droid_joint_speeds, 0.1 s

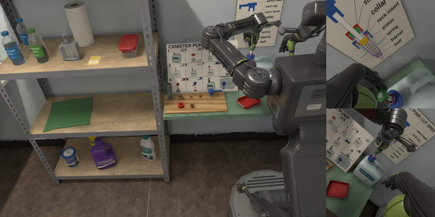R joints 126 15 -80 131 -84 98 -64, 280 2 1079, 0 0 -100, 100 0 0, 96, tips 15 -12 123, 21 106 124, 4 106 125, -13 107 122, -28 104 102. L joints 103 26 -97 93 68 -72 67, 570 62 981, 0 0 -100, -100 7 0, 17, tips 15 -29 124, 24 -60 125, 6 -63 125, -10 -42 56, -22 -42 51. Torso joints 361. Base. Camera -793 560 1742, 76 3 -65, -4 -100 -9

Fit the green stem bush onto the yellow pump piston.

[0.01, 0.00, 0.01, 0.00, 0.01, 0.00, 0.00, 0.00, 0.000, 0.000, 0.000, 0.000, 0.000, 0.000, 0.000, 0.000, 0.000, 0.000, 0.000, 0.000, 0.000, 0.000, 0.000, -0.03, -0.01, -0.19, 0.02, -0.08, 0.17, 0.12, 0.98, 0.000, 0.000, 0.000, 0.000, 0.000, 0.000, 0.000, 0.000, 0.000, 0.000, 0.000, 0.000, 0.000, 0.000, 0.000, -0.003, 0.000, 0.000, 0.00]
